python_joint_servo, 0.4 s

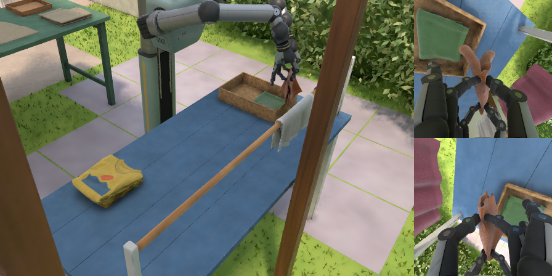R joints 115 -2 -117 55 -66 23 -48, 719 8 1021, 31 8 -95, -89 -31 -32, 4, tips 0 -13 144, 23 78 145, 0 9 144, -23 78 145. L joints 126 21 -127 89 -51 16 -2, 678 109 1018, 37 -13 -92, 90 31 32, 4, tips 0 12 144, 23 -85 143, 0 -10 145, -23 -78 145. Torso joints 665. Base. Camera 1360 -1542 1908, -46 65 -61, 80 60 3
right.servo_j([2.006, -0.032, -2.042, 0.956, -1.158, 0.404, -0.836])
right.gripper.move(0.004)
right.move_thumb(0.000, -0.013, 0.144)
right.move_index(0.023, 0.078, 0.145)
right.move_middle(0.000, 0.009, 0.144)
right.move_ring(-0.023, 0.078, 0.145)
left.servo_j([2.200, 0.371, -2.210, 1.555, -0.896, 0.283, -0.044])
left.gripper.move(0.004)
left.move_thumb(0.000, 0.012, 0.144)
left.move_index(0.023, -0.085, 0.143)
left.move_middle(0.000, -0.010, 0.145)
left.move_ring(-0.023, -0.078, 0.145)
torso.move(0.665)
base.move(0.000, 0.000, 0.000)

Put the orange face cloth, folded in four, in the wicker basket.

right.servo_j([1.945, -0.051, -2.013, 0.913, -1.112, 0.287, -0.669])
right.gripper.move(0.000)
right.move_thumb(0.000, -0.002, 0.140)
right.move_index(0.023, 0.077, 0.145)
right.move_middle(0.000, -0.005, 0.139)
right.move_ring(-0.023, 0.079, 0.144)
left.servo_j([2.107, 0.372, -2.194, 1.409, -0.892, 0.257, -0.354])
left.gripper.move(0.000)
left.move_thumb(0.000, 0.002, 0.140)
left.move_index(0.023, -0.088, 0.140)
left.move_middle(0.000, 0.004, 0.138)
